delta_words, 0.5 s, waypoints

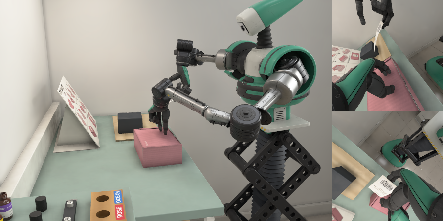R 16 301 1447, -68 70 -21, 69 71 16, 50, tips 15 14 124, 23 79 126, 6 79 125, -10 40 66, -22 39 60. L -14 418 1289, 6 100 2, 22 0 -98, 36, tips 15 -21 124, 24 -72 126, 6 -72 126, -10 -40 66, -21 -39 60. Base. Camera 1377, 0 25 97, 100 1 0

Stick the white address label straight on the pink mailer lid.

R up 1 tipaway 1 cw 1 open 1t500500500i501500499m500500500r500500499l500500500 L right 4 up 16 near 8 tipnear 1 ccw 1 open 7t500503500i500497500m500497500r500500500l500500500 B499500500
